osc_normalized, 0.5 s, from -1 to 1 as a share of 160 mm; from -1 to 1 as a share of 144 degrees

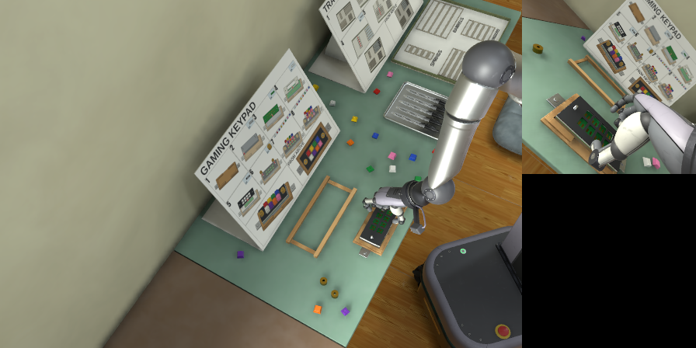R 450 -74 51, 10 6 -99, 70 -72 3, 36, tips 12 6 95, 13 73 96, 5 37 62, -8 34 55. Base. Camera 776 497 1312, -5 -53 -85, -96 25 -10

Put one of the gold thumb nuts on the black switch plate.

[0.003, -0.001, 0.093, 0.000, 0.000, 0.000, 0.09, 0.000, 0.000, 0.000, 0.000, 0.000, 0.000, 0.000, 0.000, 0.000, 0.000, 0.000, 0.000, 0.000, 0.000, 0.000]
